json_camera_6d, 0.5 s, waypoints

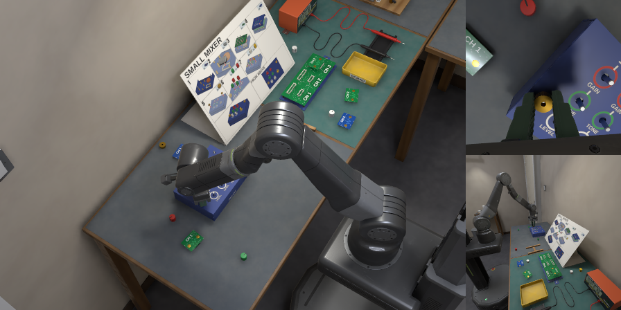R -92 131 1796, 6 53 85, -22 -82 53, 19. Base. Camera 1652, -6 -53 -85
{"arm": {"position": [-0.092, 0.131, 1.796], "rotation": [-0.973, 0.221, -0.066, -0.222, -0.819, 0.529], "gripper": 0.019}, "base": [0.000, 0.000, 0.000]}

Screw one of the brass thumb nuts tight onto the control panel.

{"arm": {"position": [-0.092, 0.132, 1.797], "rotation": [-0.990, 0.138, -0.012, -0.124, -0.837, 0.533], "gripper": 0.029}, "base": [0.000, 0.000, 0.000]}
